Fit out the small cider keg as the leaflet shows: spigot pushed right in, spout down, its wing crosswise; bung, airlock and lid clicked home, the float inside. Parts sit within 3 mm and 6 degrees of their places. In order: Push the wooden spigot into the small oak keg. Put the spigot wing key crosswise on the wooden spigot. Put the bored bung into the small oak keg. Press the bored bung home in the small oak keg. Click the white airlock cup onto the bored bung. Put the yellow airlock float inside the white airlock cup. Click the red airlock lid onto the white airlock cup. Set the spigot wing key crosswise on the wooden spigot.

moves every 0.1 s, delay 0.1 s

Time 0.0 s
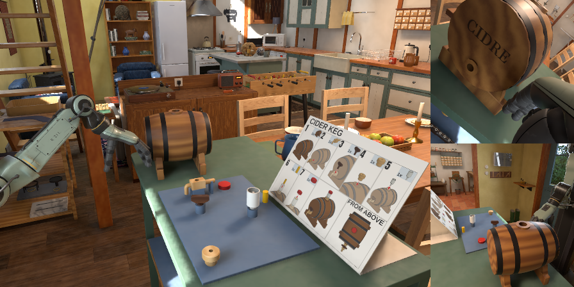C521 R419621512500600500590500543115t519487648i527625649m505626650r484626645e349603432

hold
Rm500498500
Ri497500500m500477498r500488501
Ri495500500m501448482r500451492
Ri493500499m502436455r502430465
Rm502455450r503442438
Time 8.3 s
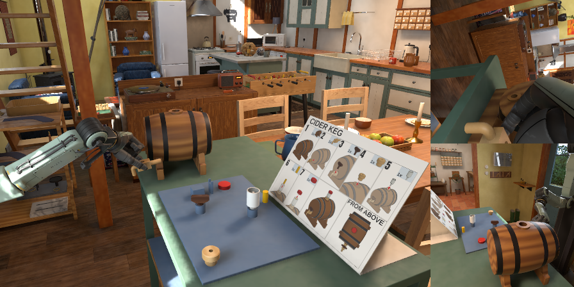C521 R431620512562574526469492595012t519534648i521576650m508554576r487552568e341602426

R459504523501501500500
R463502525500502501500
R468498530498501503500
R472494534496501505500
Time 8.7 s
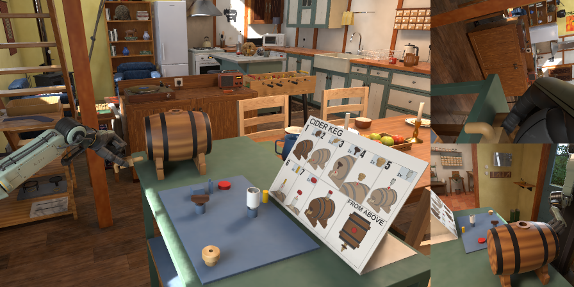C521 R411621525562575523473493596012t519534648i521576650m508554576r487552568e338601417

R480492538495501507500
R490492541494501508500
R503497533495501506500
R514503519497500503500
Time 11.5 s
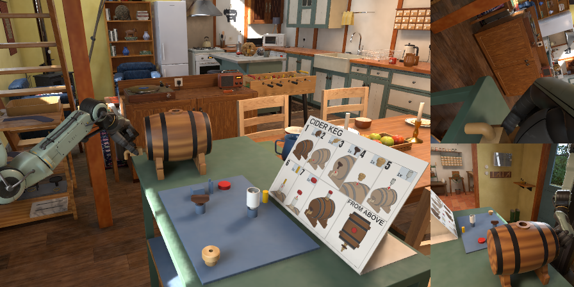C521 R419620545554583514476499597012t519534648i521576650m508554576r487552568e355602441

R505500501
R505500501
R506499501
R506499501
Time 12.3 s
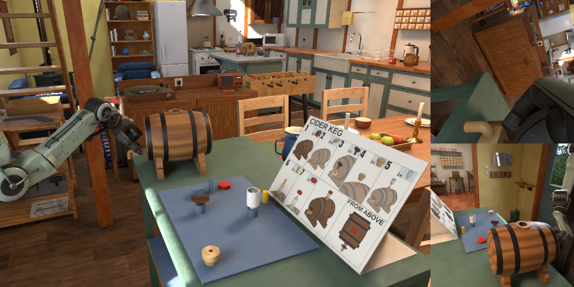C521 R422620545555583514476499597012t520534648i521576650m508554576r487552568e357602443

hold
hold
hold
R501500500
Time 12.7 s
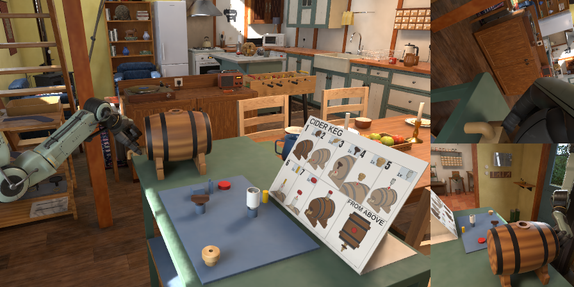C521 R422620545555583514476499597011t520534648i521576650m508554576r487552568e357602443

Rt500507499i501492498
Rt500501500i500499500
Rt500499500i500501500
hold
Rt500499500i500500499
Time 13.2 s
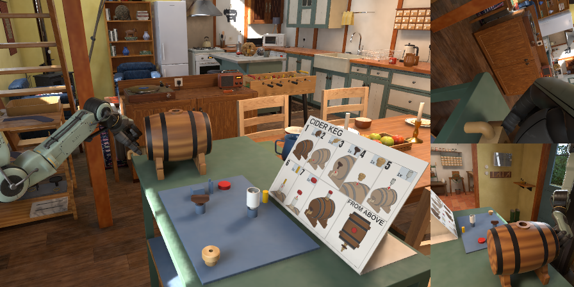C521 R422620545555583514476499597014t520533648i521578650m508554576r487552568e357602443

Rt500499500i500501500
Rt500495500i499504500
Rt500492500i499510500m500498504r500498505
Ri499508499m500499504r500497508
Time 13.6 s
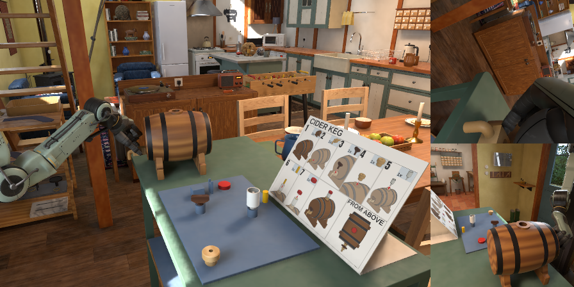C521 R422620545555583514476499597021t520528648i520583650m508553577r487551569e357602443

Rt500497500i500504500m500499510r500497508
Rm500499508r500499506
Rt500501500m500500507r500500504
Rr500500503
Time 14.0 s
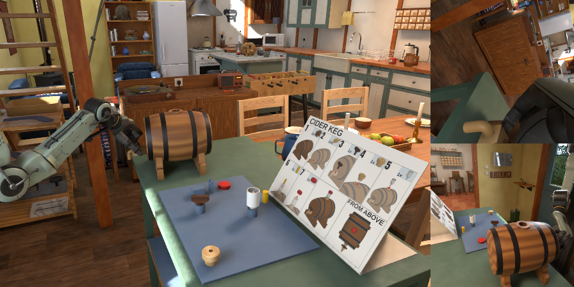C521 R422620545555583514476499597025t520525648i520587650m508552587r487549578e357602443

Rm500501502
hold
hold
R492489497t500498500i500501499
R484477494501501500500
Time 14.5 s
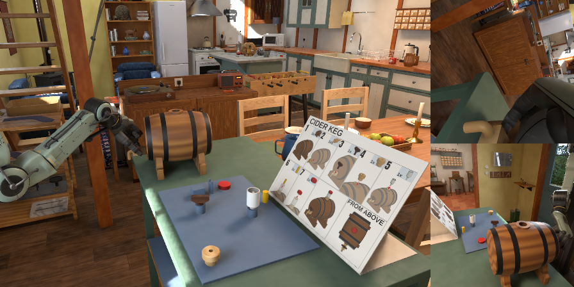C521 R421618545554583514476499597025t520526648i520587650m508553589r487549580e356602443

R485469486502504499500t500495500i500505500
R492468477504509498500t500492500i500508500
R502472470505514497500t500490500i500510500
R511478467505516497500t500489500i500511500
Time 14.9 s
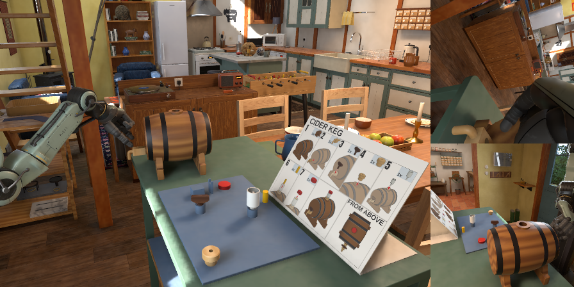C521 R417606537558581513485495599035t520519648i520593650m508553589r487549580e353602439

R516482466505517497500t500489500i500511500
R517485467504518497500
R519488469503519498500
R521490470503519498500
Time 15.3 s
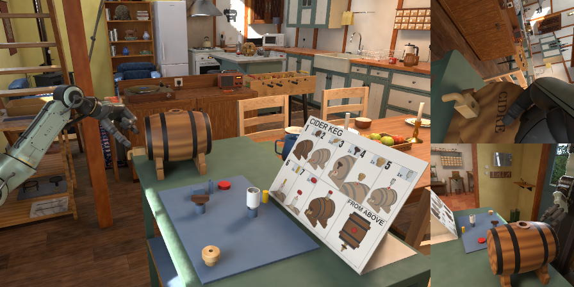C521 R423599522563578503511488599053t520507649i520606650m508553589r487549580e349603431

R523493471502519499500
R525495471501519499500
R527498473501519500500
R528500474501519501500
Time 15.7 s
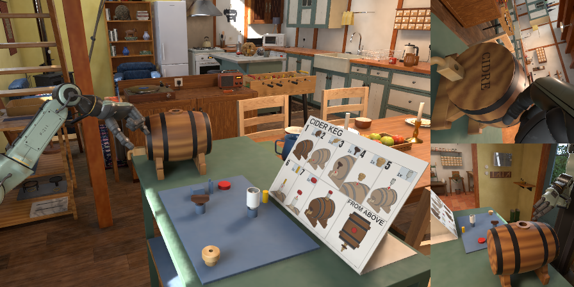C521 R435596507561578486541484590054t520507648i520606650m508553589r487549580e348603430

R528502476500519501500
R529504477499519501500
R531507477499519502500
R532508478499519503500
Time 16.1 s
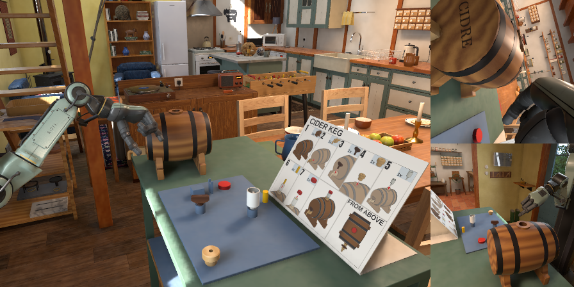C521 R447598496553580470565485575054t520507648i520606650m508553589r487549580e352602435

R533510479499519503500
R534511480499519503500
R534511480499518503500
R534512480499518503500
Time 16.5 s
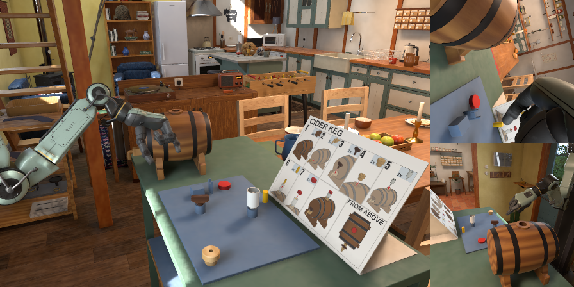C521 R461602486538582457584490554054t520507648i520606650m508553589r487549580e361601442

R534512480499518503500
R535512479499518503500
R535512479499518503500
R534513480499518503500
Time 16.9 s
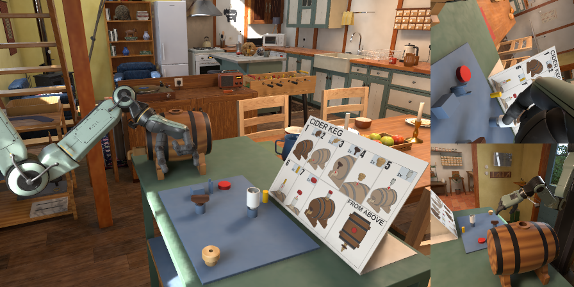C521 R475608476520583448596495528054t520507648i520606650m508553589r487549580e374598449

R533518481499517503500
R529523482499516503500
R520526487499511502500
R510524494500504500500
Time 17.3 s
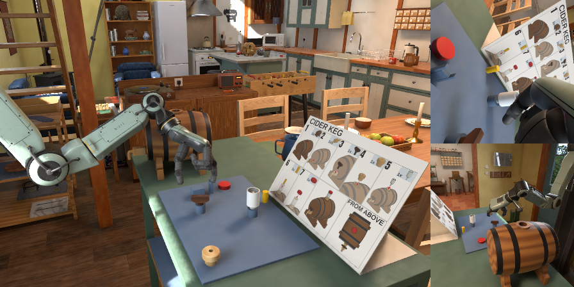C521 R486617469503583444600500506054t520507648i520606650m508553589r487549580e384593453

R503515498500501499500
hold
hold
hold
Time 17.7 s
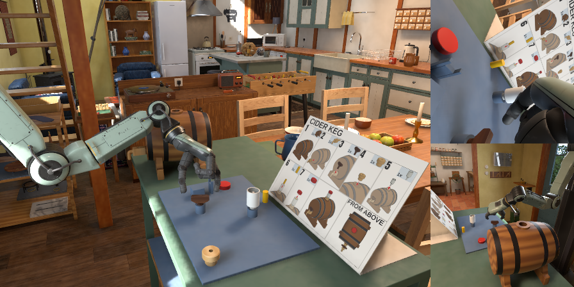C521 R487621468503583444600500505054t520507648i520606650m508553589r487549580e384594452

hold
hold
R500503500t500501500i500498500
R500508500t500504500i500497500
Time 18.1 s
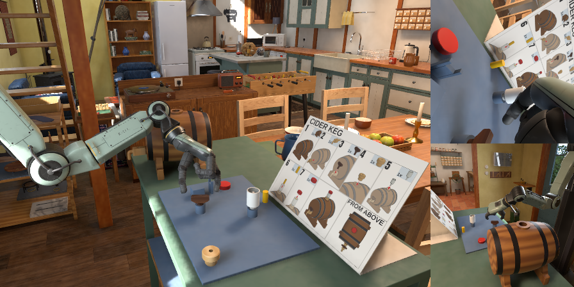C521 R487621468503583444600500505053t520507648i520606650m508553589r487549580e384594452

R500512500t500505500i500496500
R500513500t500509500i500492500m500500498r500500498
R500513500t500501500i500498500m500500501r500500501
R500511500t500499500r500500501
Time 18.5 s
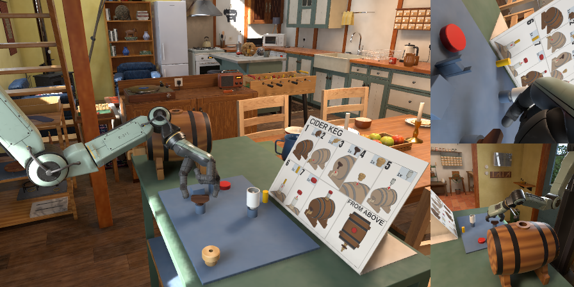C521 R487627468503583444600500505043t520514649i520599650m508553588r487549579e383594452

Rr500500501
Rt500499500
Rt500502500i500497500
Rt500506500i500494500
hold
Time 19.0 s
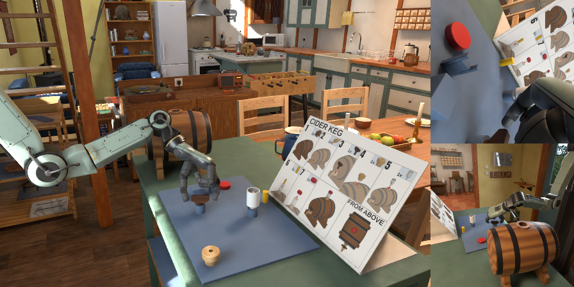C521 R487628468503583444600500505044t520512649i520599650m508553590r487549580e383594451

Rt500505500i500495500
Rt500504500i500495500
Rt500504500
Rt500504500i500496500
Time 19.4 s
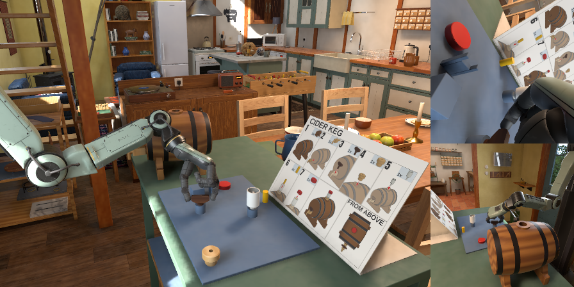C521 R487628468503583444600500505035t520519649i520592650m508553590r487549580e383594451

Rt500501500i500499500
Rt500507499i500493499m500500497r500500498
Rt501513498i501487498m500499496r500500496
R500499500t501514498i502486498
R500490500t501516498i502484498m500500496r500500496
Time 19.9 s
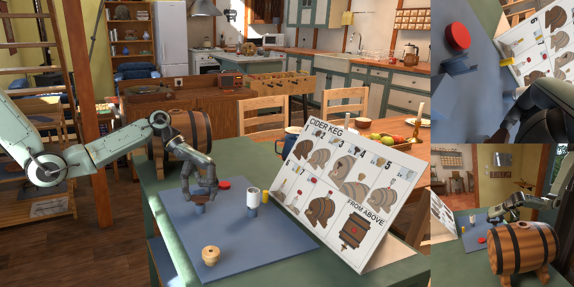C521 R487628468503583444600500505032t520520648i519590649m508552587r487549577e383594451

R500480500m500500496r500500497
R500477500m500500496r500500497
R500480500m500500496r500501497
R500488500
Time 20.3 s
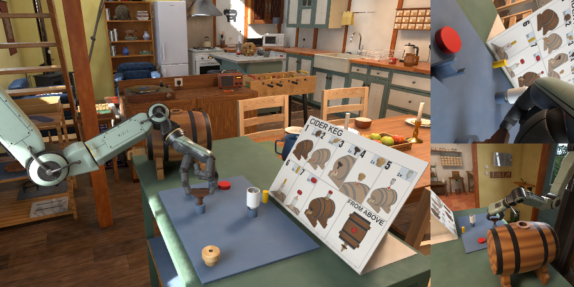C521 R487620468503583444600499505031t520521649i520590650m508552582r487549573e384593452

R500496500m500500496r500501497
hold
Rm500501497r500501497
R500497500
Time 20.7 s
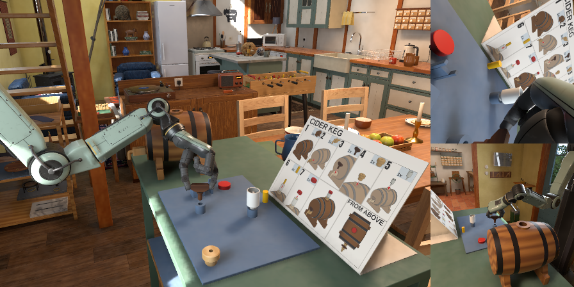C521 R487619468503583444600500505031t520521649i520590650m508552578r487550570e385593452

R497485502500498500500
R492473505500496499500m500501499r500501499
R482469511500491498500
R473472516500486497500
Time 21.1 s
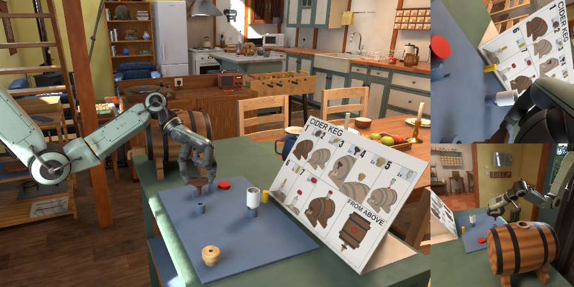C521 R485610470507583445599498510032t520521649i520590650m508554576r487551568e382594452

R468478519501483497500
R468484520501483497500
R469487520500483497500
R469488520500483497500
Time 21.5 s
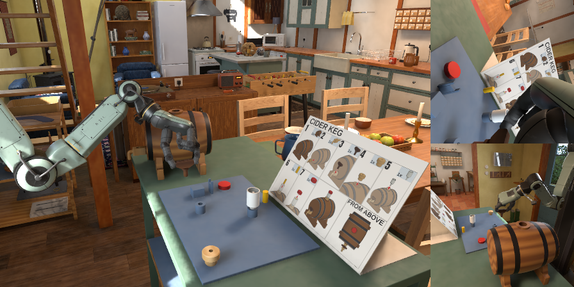C521 R472601479525582449593493535032t520521649i520590650m508554576r487552567e371598448

R469489520500482497500
R469489520500482497500
R469489520501483497500
R470489521501483497500
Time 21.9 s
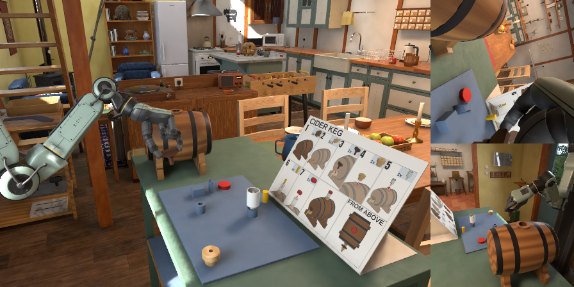C521 R459596488542581459580488559032t520521649i520590650m508554576r487552567e361601443

R470490521500482498500
R470491521500482498500
R471492522500482498500
R472493522500482498500
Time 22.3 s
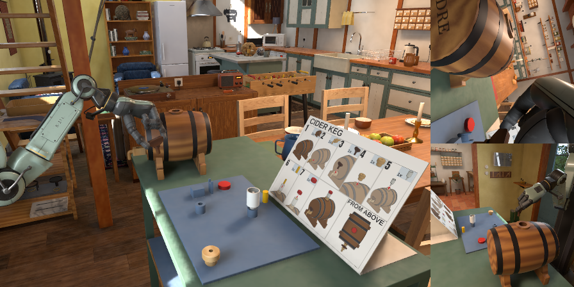C521 R446591498555578472561485578032t520521649i520590650m508554576r487552567e354602438

R472493522500482499500
R473494523500482499500
R474495524500482499500
R474497524499482500500
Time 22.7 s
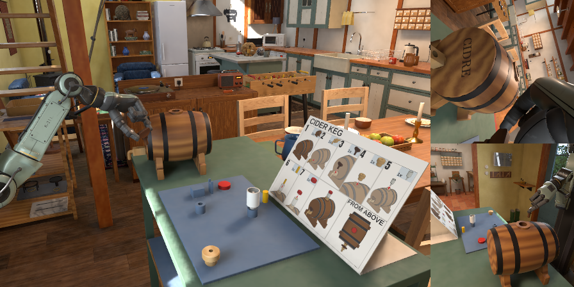C521 R435588509563576488537484591032t520521649i520590650m508554576r487552567e351603435

R476499525499482500500
R478502527498482501500
R481507529497482502500
R484512531496482503500
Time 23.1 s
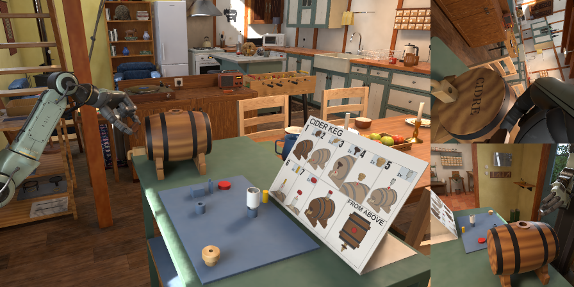C521 R424588521565576502511487598032t520521649i520590650m508554576r487552567e352602437

R487516532496483504500
R489519533495484504500
R493522533494484504500
R498523531495485504500
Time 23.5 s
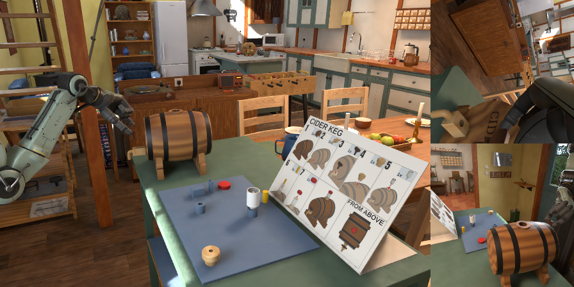C521 R419595536559580512487495599032t520521649i520590650m508554576r487552567e357601444

R505521524497490503500
R510518515499495502500
R508511506
R503503501500499501500
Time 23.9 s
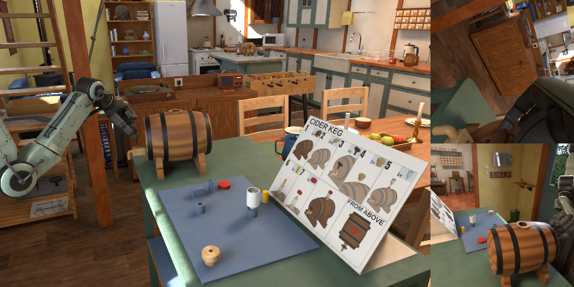C521 R421604545555582515475499597032t520521649i520590650m508554576r487552567e360600448

hold
hold
R500501501
R500503501501500499500
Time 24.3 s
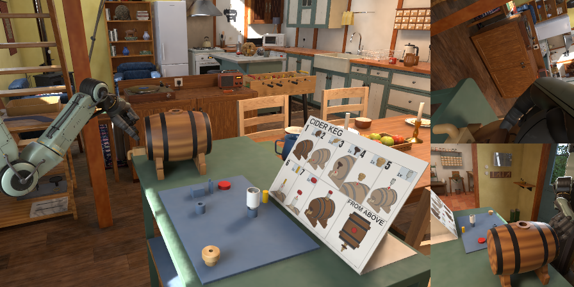C521 R421604545554583516474499597032t520521649i520590650m508554576r487552567e360600448

R499504502501501498500
R499505502500501498500
R499505501
R499505500
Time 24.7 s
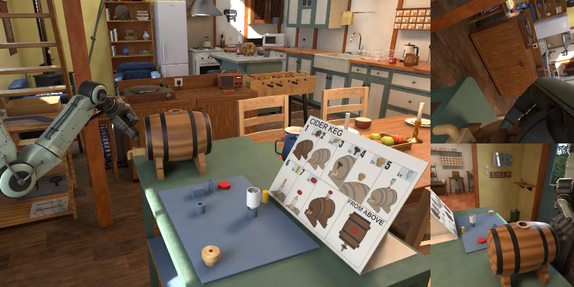C521 R421605546556581516475499597032t520521649i520590650m508554576r487552567e359601447

R500504500
R500504500
R500505500
R500505500
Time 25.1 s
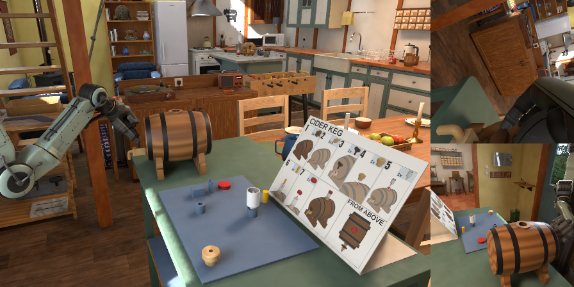C521 R421608546556581516475499597032t520521649i520590650m508554576r487552567e359601446

R500504499
R500504499
R500504500
R500504500
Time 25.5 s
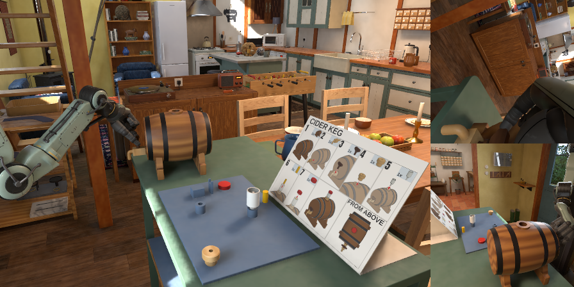C521 R421609545556581516475499597032t520521649i520590650m508554576r487552567e358601445

R500505499
R500505499
R501504500
R501503500
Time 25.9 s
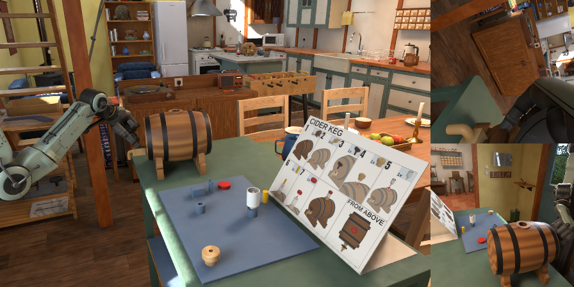C521 R421612545556581516475499597032t520521649i520590650m508554576r487552567e357601444

R500502500
hold
hold
Rt500513498i502487498
Rt500505499i501495499
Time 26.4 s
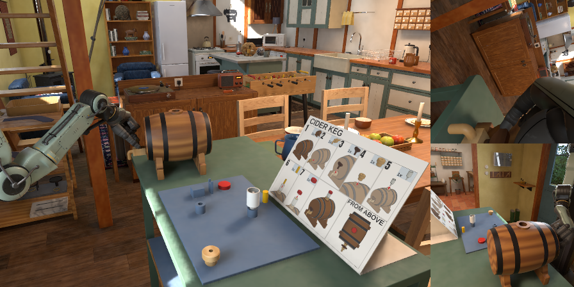C521 R421612545556581516475499597032t519521649i520590650m508554576r487552567e357601444

Rt501500500i500501500
Rt501499500
hold
Rt500499500i500501500
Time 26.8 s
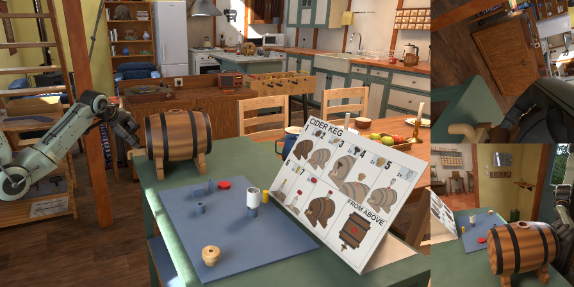C521 R421612545556581516475499597036t520518649i520592650m508554576r487552567e357601444

Rt500498500i500502500
Rt500494500i500506500m500499503r500499502
Rt500493500i500508500m500499507r500499506
Rm500500507r500499506
Rt500498500i500503500m500500507r500499507
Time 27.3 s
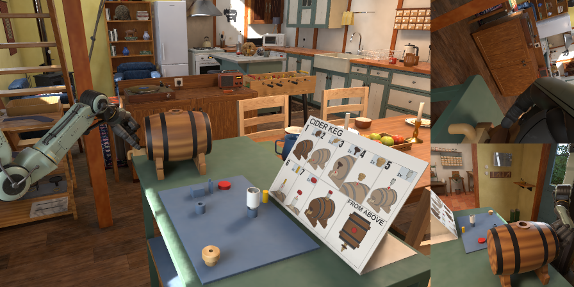C521 R421612545556581516475499597045t519512649i519600650m508553582r487550572e357601444

Rm500500506r500499506
R499499500m500499506r500498505
R491493497t500499500i500501500r500499503
R480486494
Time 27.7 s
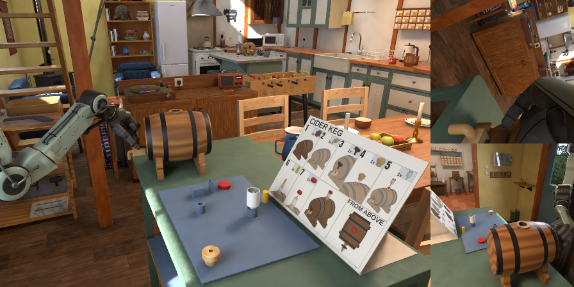C521 R419611545556581516475499597046t520511649i519601650m508552589r487548579e357601444

R475483493t500498500i500502500
R477484494t500498500i500502500
R486490496
hold
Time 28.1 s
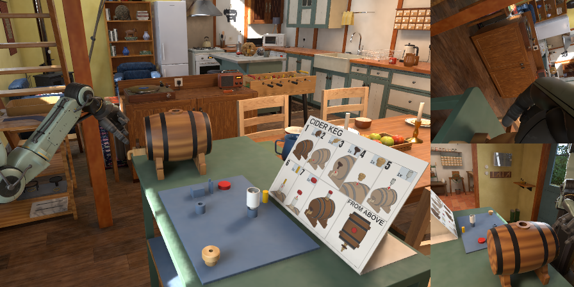C521 R410605542557581516475498597049t519510649i519603650m508552589r487548579e354602442

hold
hold
hold
Rt500498501i501503501m499500503
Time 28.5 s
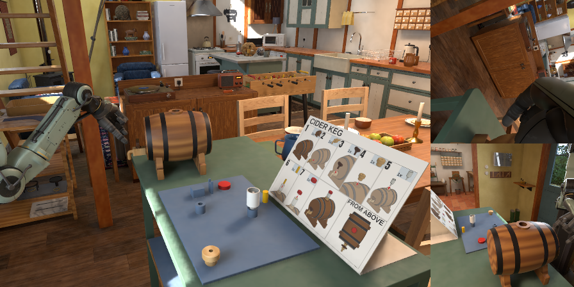C521 R410605542556581516475499597049t519509649i519603650m508552589r487548579e354602442

Rt500492501i504509501m498503520
R500500500t500485500i506512501m498526547
Rt500482499i507517499m500552552
Rt500486498i507513498m502566535
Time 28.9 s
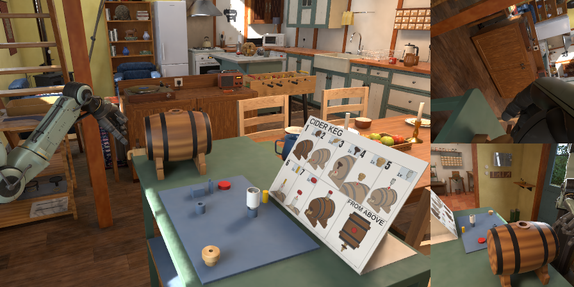C521 R410605542556581516475499597084t519494649i526618651m506577637r487548579e354602442

Rm502543512
Rm501524501
Ri501501500m500509500
R500500499t500501500i501496501m500498500
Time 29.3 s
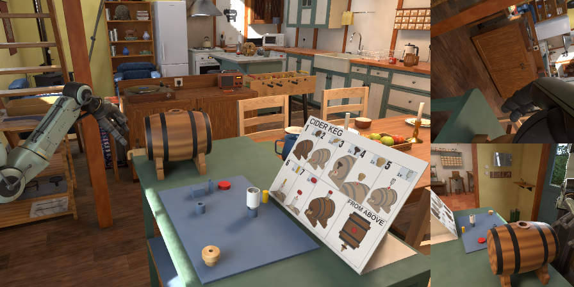C521 R410605542556581516475499597115t519487647i530625649m508624650r487548579e354602442

R504498487501505502500t500504501i500492501m500491500
R510496470502510503500t500507501i500490500m500488500
R514495459504514504500t500509501i500491500m500489500
R517495455504516505500t500510500i500491500m500489500
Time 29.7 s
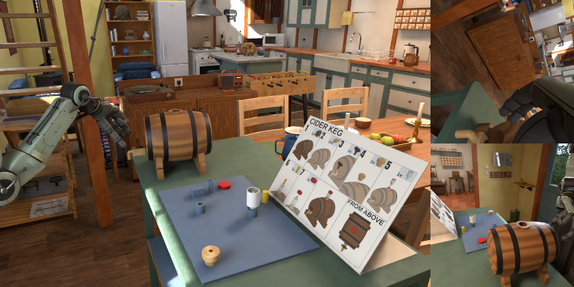C521 R414604531554583511488494599099t520495649i530614650m508612650r487549579e351603435

R519495454504517505500t500511500i500490500m500489500
R520496455503517504500t500511500i500489500m500489500
R521498456503517504500t500511500i500490500m500495500
R522499457503517504500t500510500i500495500m500496500
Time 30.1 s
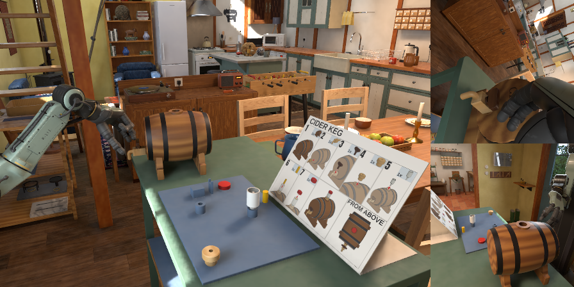C521 R422602511550587504514488598072t519508649i530601650m508599650r487549579e344603427

R523499457503517505500t500503500i500497500
R524500457503517505500t500503500
R525501458503518504500i500498500m500498500
R526501459503518504500t500499500i500499500m500499500
